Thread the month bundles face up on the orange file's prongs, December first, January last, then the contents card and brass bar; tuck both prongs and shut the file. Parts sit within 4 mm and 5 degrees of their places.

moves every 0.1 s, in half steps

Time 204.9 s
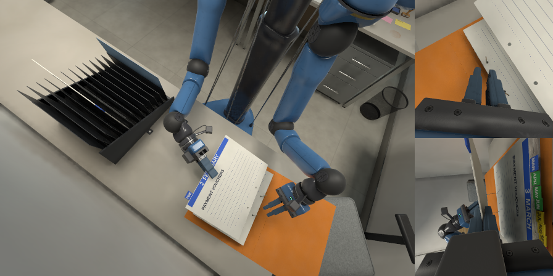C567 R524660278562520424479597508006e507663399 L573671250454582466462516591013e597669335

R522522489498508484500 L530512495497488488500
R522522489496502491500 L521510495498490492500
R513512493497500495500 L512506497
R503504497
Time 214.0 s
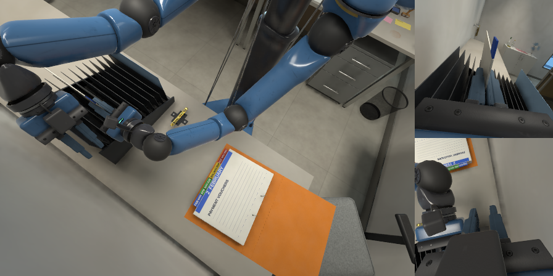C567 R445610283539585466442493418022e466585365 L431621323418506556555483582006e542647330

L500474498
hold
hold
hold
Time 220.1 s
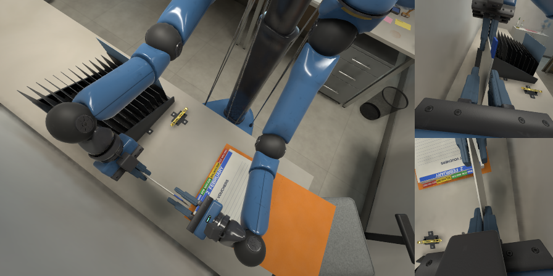C567 R471634274541588477446502416006e480597359 L491635261417518553554498584020e569642301

R498486502 L558486466
R500480502 L569484460
R511482504503508493500 L570490464499496496500
R522490505505516487500 L564500473498492492500
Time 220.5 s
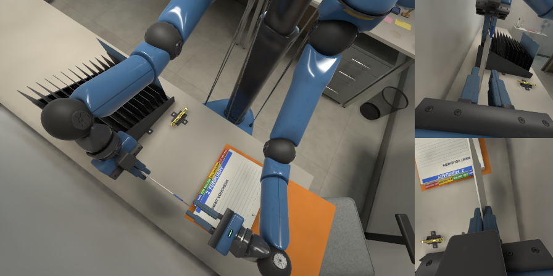C567 R471631274542588476444504417006e480597359 L505633252417519552553497585020e576639297

R533502509509522484500 L556508483496488491500
R540506511510526479500 L551514488495486489497
R548510512511526477500 L548518493497486486500
R552514513511526477500 L546522496497484486500
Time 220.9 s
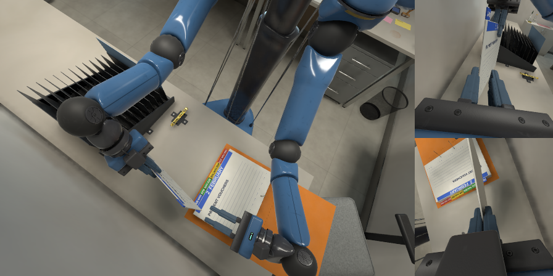C567 R480632276550582473431519430006e482609361 L516635249414528543544496590020e582643298

R556516514513526476500 L545526500494482485500
R556518514513526476500 L542528503494480483500
R555518514513526476500 L542530505494480483500
R555518516513526475500 L541532507496480482500
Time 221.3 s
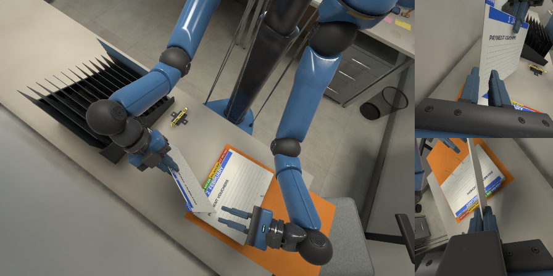C567 R492637278558576470424537447006e487623364 L526642249413540528529495596020e587651305

R555518516512524473500 L543532507496478482500
R551518515512524473500 L543532507494478483496
R546518514512524473500 L542532505494480483500
R542520513512524473500 L543532507494480483500
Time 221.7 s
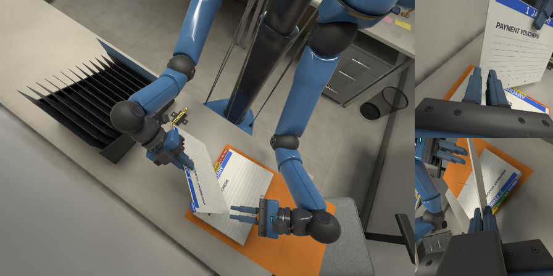C567 R503641281566566464425557466006e491635370 L535649250416552512512496599013e591657313

R539522509510524473500 L546534506494478483500
R534522506508524473500 L548534505494478483500
R531524503506526472500 L548532503496478482500
R528526498502526473500 L548530503496478482500
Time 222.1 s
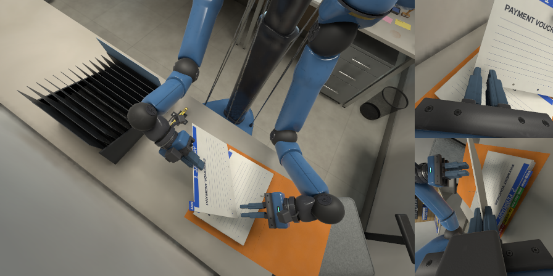C567 R511646282571554454434573484006e495646378 L546657251422563496495500600013e594662321

R523528495502526473500 L550530503494480481500
R521528493502526473500 L552530502494480481500
R521528493502526473500 L552528502496480482500
R521526491502526473500 L551526501498480482500
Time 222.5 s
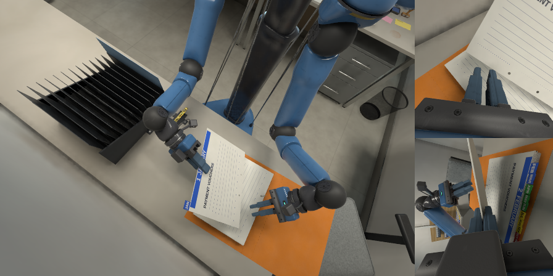C567 R516653281570540440449586497006e500655387 L557663251433572481480506598013e596666328

R523524493502526471500 L551526499496480481500
R523524493502524471500 L551524499496480481500
R521520495502522471500 L547522499496482482500
R523518495502520473500 L545520498496484484500
